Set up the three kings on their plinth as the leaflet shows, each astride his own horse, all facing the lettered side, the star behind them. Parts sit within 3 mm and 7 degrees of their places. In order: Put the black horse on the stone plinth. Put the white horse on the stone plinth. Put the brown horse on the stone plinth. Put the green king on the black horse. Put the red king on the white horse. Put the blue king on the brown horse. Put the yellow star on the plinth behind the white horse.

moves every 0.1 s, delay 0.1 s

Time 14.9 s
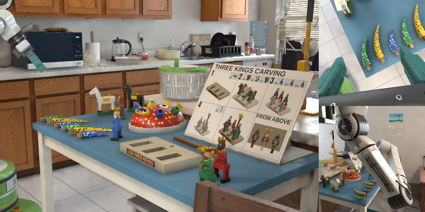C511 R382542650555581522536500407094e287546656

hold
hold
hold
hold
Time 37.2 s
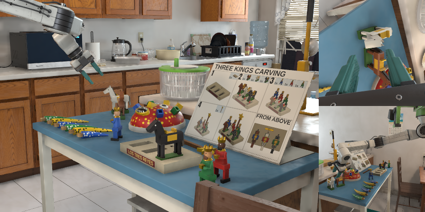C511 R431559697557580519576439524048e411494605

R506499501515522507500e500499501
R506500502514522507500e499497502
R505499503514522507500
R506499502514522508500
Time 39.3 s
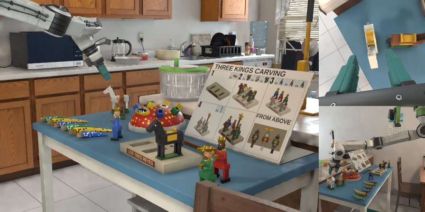C511 R442558700548587516531500405048e407495609

R501513502
R502520502e492501507
R503524502
R503523502
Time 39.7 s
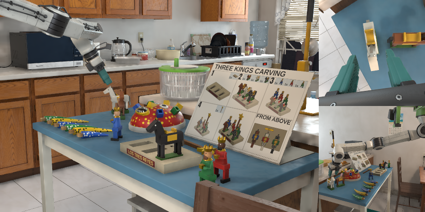C511 R442565701548587516531500405048e405495611

R503521502500500500460
R502516501501500500460
R501512500501500500460
R502506499
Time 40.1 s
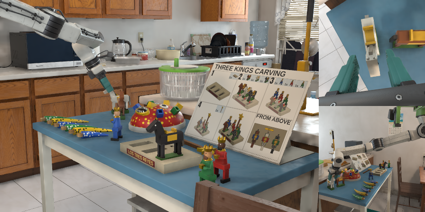C511 R444573702547587516531500405048e400497614

R500501500500500500460
R500499500500500500464
hold
hold
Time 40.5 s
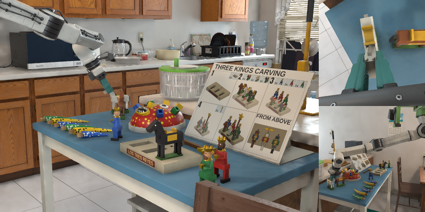C511 R444574702547587516531500405017e399498614

hold
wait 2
R500486500
R500471500
R501456498
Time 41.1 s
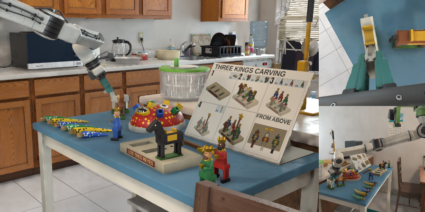C511 R444572702547587516531500405016e401497614

R501448494499499500500
R503442488500498500500
R505445480500498500500
R509456465500498500500
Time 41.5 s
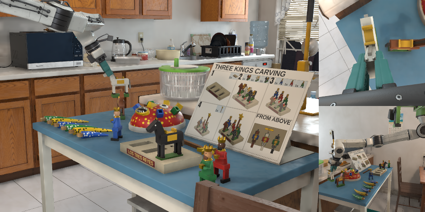C511 R445551699547586517533501406016e411490607

R512468452499498501500
R516479444499498501500
R516485442499498500500
R516490440500498500500
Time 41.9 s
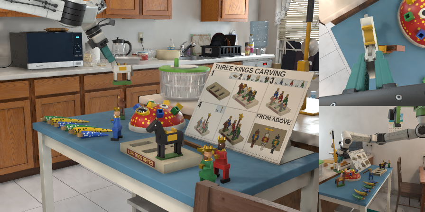C511 R449536681547587518536501407016e426487587

R515492439500497501500e520506439
R516494439499497501500e514509439
R516495440499498500500e510506439
R516496440500498500500
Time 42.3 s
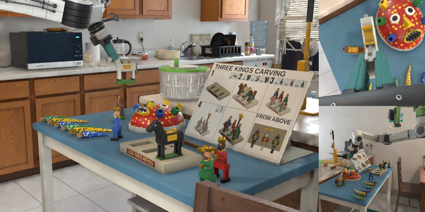C511 R456532655546587520539500408016e435489561

R516498439500497500500
R516499439500497500500
R516499440500497500500
R516499440499497501500
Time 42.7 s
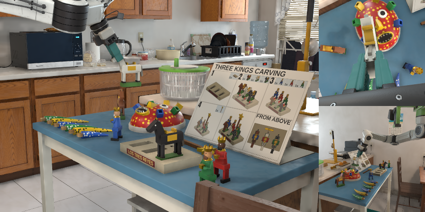C511 R462531630545586522543500410016e435491535

R516500441
R516501441500498500500
R515501440500497500500
R516501440500497500500
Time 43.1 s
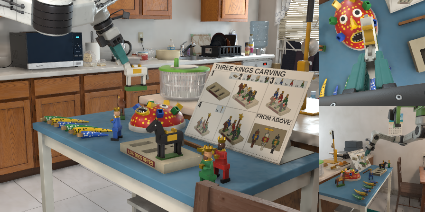C511 R469532604544587523546500411016e429492510

R516502440500497500500
R516504440
R515505440500498500500
R515507441500497500500
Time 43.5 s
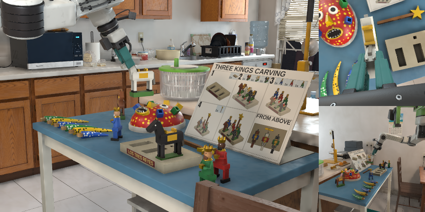C511 R476533579543587525550500413016e416494489

R516509441
R516512442500498500500e470510477
R515518445
R512530455499498499500
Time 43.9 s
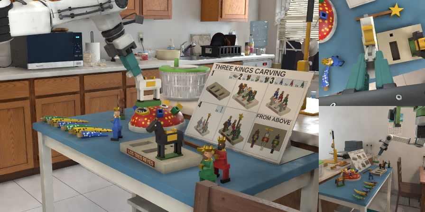C511 R483538550541587527553501416016e400498475

R508541466
R505545479500499500500
R503542488500499500500
R501533495
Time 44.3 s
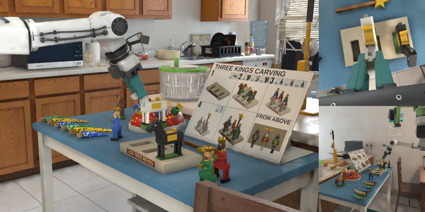C511 R486553538541587527555500417016e394505474

R500523498
R500513499500500500500
hold
hold
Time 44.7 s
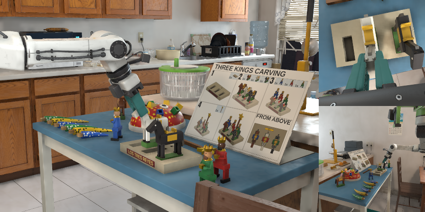C511 R486564536541587527556500417016e392510476

hold
R499500500
R499502499501500500500
R499504499
R499504500
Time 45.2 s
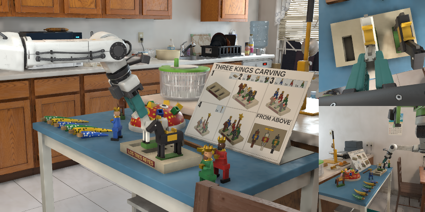C511 R486564536541587528556500417016e392510476

R500504500
R500504500
R500504500
R500504500
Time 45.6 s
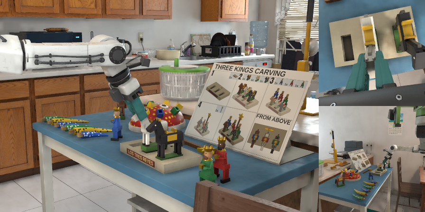C511 R486566536541587528556501417016e392512476

R500504500
R499505501
R499505501
R500505500
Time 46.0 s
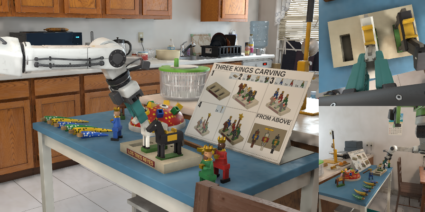C511 R486568536541587528556500417016e391512477

R500503500
hold
hold
R499500500500500501522
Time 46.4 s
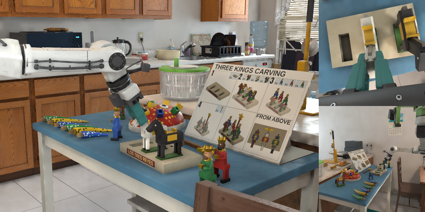C511 R486570536541587528556501417016e391513477

hold
hold
hold
hold
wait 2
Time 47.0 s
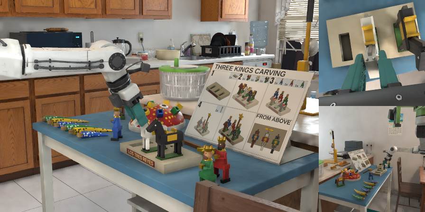C511 R486570536541587528556501417029e391513477

hold
R499493499
R497480498
R493470503500499499510
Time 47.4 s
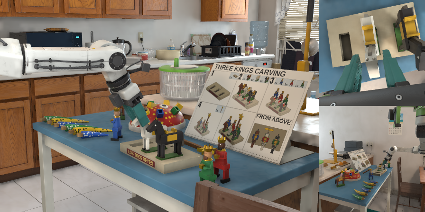C511 R486569536540587528556501417038e391513477

R490466514500496499500
R489473530501493500500
R490485547501490499500e516499511
R489495559501488499500e521505518
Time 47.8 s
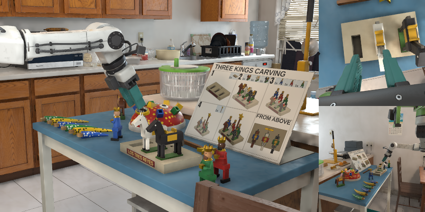C511 R482556542540587531560501420038e393507474

R489498562501486499500
R489499560501485499500
R489500560502484498500
R489501560502484498500
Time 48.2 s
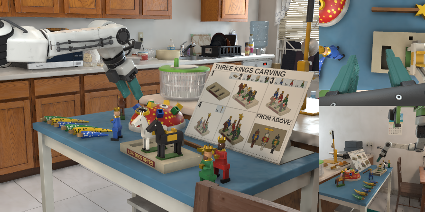C511 R477555570533585540576501436048e405509486

R489502560502483499500
R489502560502483499500
R490501559502483499500
R489501559502483499500
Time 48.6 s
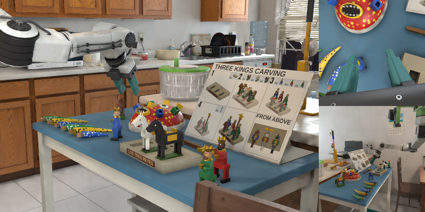C511 R474556593525584549589501454048e413510496

R489501559503483499500
R489502559503483499500
R489502558502483499500
R488502559502483499500
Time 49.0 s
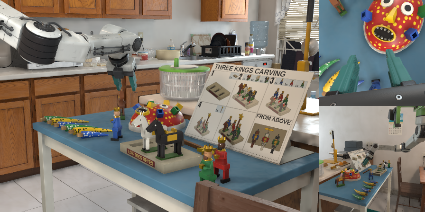C511 R469557621511582557598501481048e424510518

R489501559502484499500
R489502559502485500500
R489502558502487500500
R490502553502489500500
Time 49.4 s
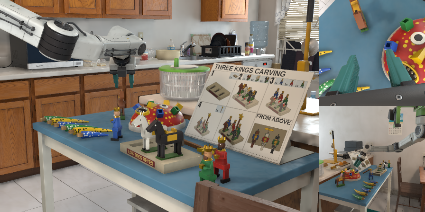C511 R465558643499581559600501502048e429509535

R491501546502491499500
R493501537502493499500
R496500528501495500500
R498500517
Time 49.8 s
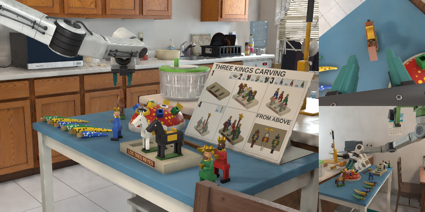C511 R461559664490579560599500516048e429508555

R499500508
hold
R500499500
hold
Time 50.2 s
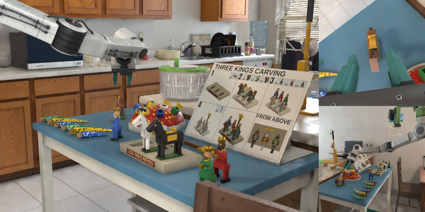C511 R460559668488579560598500518048e429507560

R500500499
R499506500
R499513502
R498520503501501500500
R498523504501502499500
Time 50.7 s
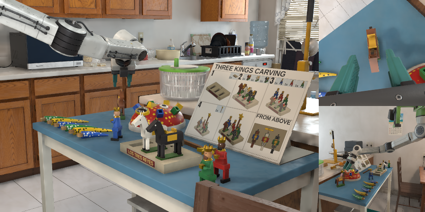C511 R460562669489579560598500518048e428509561

R499523504500502499500
R499520504500501500460
R499516503500500500460
R500511502500500500460
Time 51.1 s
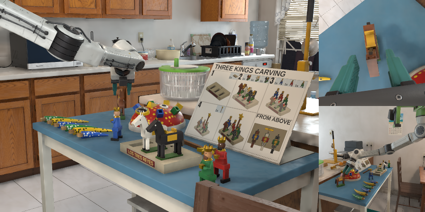C511 R460572670490579561599500516048e425513564

R499505501
R499502500500500500460
R500500500500500500464
hold
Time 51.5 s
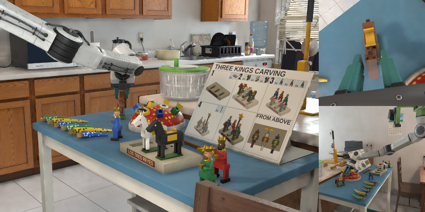C511 R460574671490579561599500516022e424514565

hold
hold
hold
hold
R500487500
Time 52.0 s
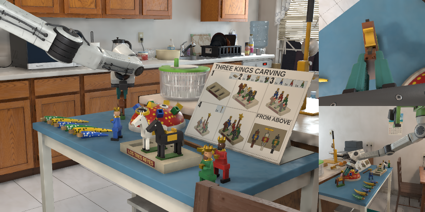C511 R460574671490579561599500516016e424514565

R500472499500501500500
R501458497500504500500
R502451492500507500500e513482479
R503449484500509500500
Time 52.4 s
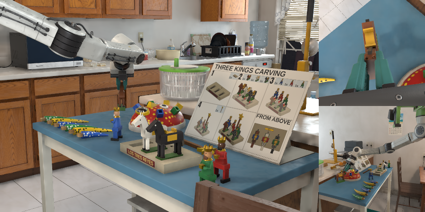C511 R460561670493579561599500512016e427510561

R504452474500511500500
R506463461500512500500
R507475450500512501500
R508485444500513501500
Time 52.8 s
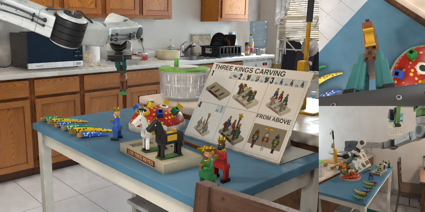C511 R462543654505579562600499493016e433501540

R508490442500514501500
R508494442500514500500
R508496442500515500500
R508498442500515501500e482504451
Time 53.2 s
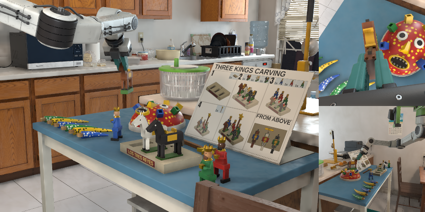C511 R465540632516579560597499475016e430501522

R508498441500515501500e478506453
R508500441500515500500
R508500441500515500500
R508501441500515500500
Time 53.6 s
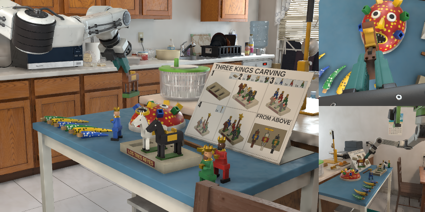C511 R468539607529578555589500454016e421503502

R508502441500515500500
R508504441500515500500
R508505441500514501500
R508509442500514501500
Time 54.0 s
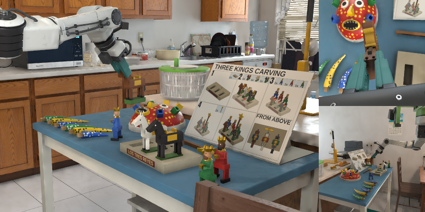C511 R472541579541578547575500433016e404504482

R507513444500513500500
R506522450500512500500
R506531458499511500500
R504536472499509500500
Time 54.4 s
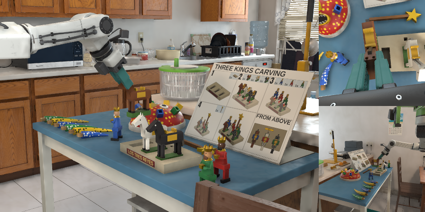C511 R474548559548579539563501422016e393507475

R502536483500506500500
R501530492500504500500
R500522496
R499512499
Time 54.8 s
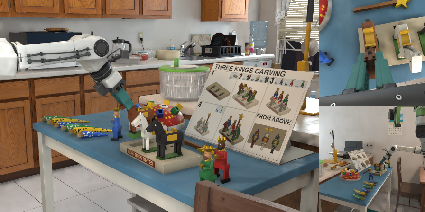C511 R475563553551579535556500417016e385516475

hold
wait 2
R500500501
R501502501501501500500
R501504501
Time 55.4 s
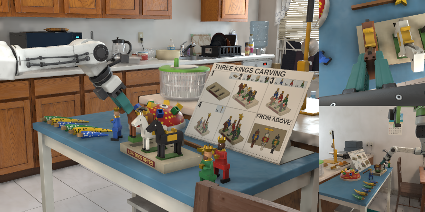C511 R475564553551579535556500417016e385516475

R500504500
R499504500
R499505500
R500505500
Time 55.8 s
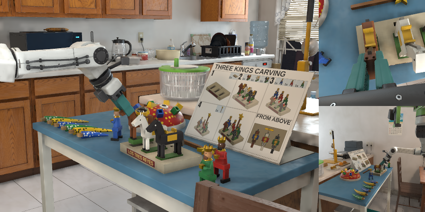C511 R476566553551579535555501417016e385517476

R500504500
R500504500
R500505500
R500507500
